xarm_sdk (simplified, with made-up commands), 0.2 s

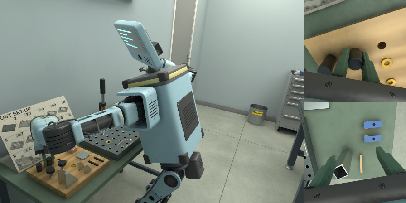R 344 -437 210, 14 1 -99, 13 -99 1, 82. L 432 427 19, 0 0 -100, -53 -85 0, 24. Base. Camera -402 1018 719, 40 -85 -35, -89 -45 6
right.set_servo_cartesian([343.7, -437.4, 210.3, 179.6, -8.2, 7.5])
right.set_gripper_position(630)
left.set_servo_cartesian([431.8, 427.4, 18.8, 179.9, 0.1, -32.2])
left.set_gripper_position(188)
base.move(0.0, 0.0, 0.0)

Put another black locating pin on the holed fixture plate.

right.set_servo_cartesian([343.4, -437.4, 210.4, 179.5, -8.2, 7.5])
left.set_servo_cartesian([432.3, 427.0, 30.6, 179.9, 0.0, -32.2])
left.set_gripper_position(0)
base.move(-0.1, -0.2, 0.0)
